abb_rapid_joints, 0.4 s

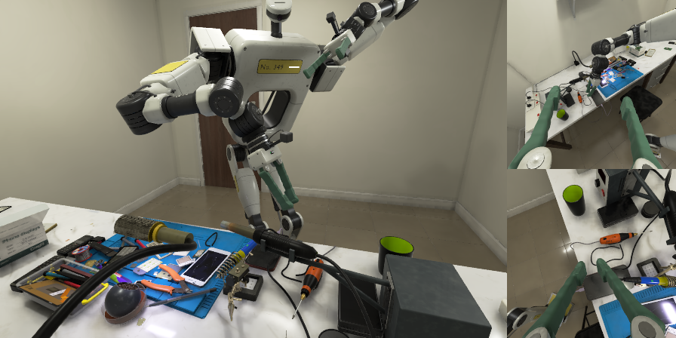R joints 76 50 -55 112 -68 -31 -81, 589 -252 151, 42 28 -86, 53 -85 -1, 22. L joints 167 39 -117 144 -17 -12 -73, 417 -8 518, 33 -80 -50, -92 -16 -36, 124. Torso joints 462. Camera 1110 -611 441, -86 42 -30, 45 89 -3
T_ROB_R: MoveAbsJ [76.1,50.1,-54.9,112.1,-68.4,-30.6,-80.7], vmax, fine, tool0;
T_ROB_R: g_MoveTo 22.2;
T_ROB_L: MoveAbsJ [166.7,39.4,-116.6,143.8,-16.8,-11.6,-72.7], vmax, fine, tool0;
T_ROB_L: g_MoveTo 124.0;
Set_torso [462.4];

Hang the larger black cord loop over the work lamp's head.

T_ROB_R: MoveAbsJ [74.2,41.2,-59.4,97.4,-62.4,-32.3,-94.0], vmax, fine, tool0;
T_ROB_L: MoveAbsJ [166.6,39.4,-116.6,143.8,-16.8,-11.6,-72.7], vmax, fine, tool0;
